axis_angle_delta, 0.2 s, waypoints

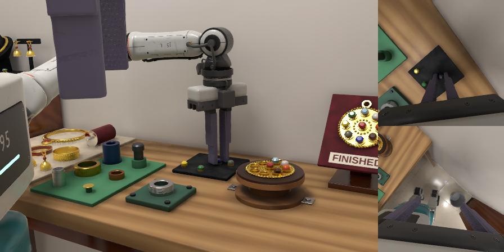R 309 -208 303, 0 0 -100, 0 -100 0, 128. L 462 408 25, 0 0 -100, 89 45 0, 20. Base. Camera 357 -511 331, 4 97 -24, 100 -5 -3

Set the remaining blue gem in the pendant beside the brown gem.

right position: 0.0 0.0 0.0
left position: 0.0 0.0 0.0; gripper: 0.0
base: 0.0 0.0 0.0
